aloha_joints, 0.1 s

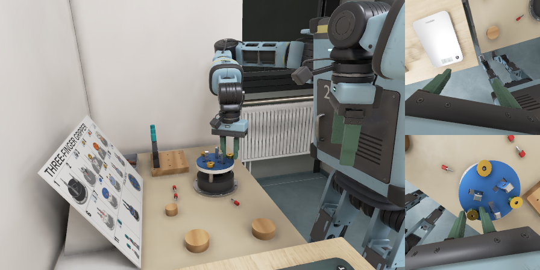R joints 104 48 -116 123 -97 70 -154, 347 -209 112, 0 0 -100, 77 -64 0, 31. L joints 98 50 -74 134 -78 101 -129, 291 194 282, 0 0 -100, -57 -82 0, 94. Torso joints 520. Base. Camera 663 553 473, -26 -91 -33, -96 29 -4
[1.706, 0.879, -1.294, 2.344, -1.359, 1.771, -2.259, 0.86, 1.815, 0.831, -2.026, 2.145, -1.700, 1.224, -2.696, 0.28, 0.520, 0.000, 0.000, 0.000]

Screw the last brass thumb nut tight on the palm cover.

[1.707, 0.880, -1.293, 2.345, -1.359, 1.771, -2.258, 0.86, 1.813, 0.831, -2.022, 2.145, -1.701, 1.227, -2.661, 0.16, 0.520, 0.000, 0.000, 0.000]
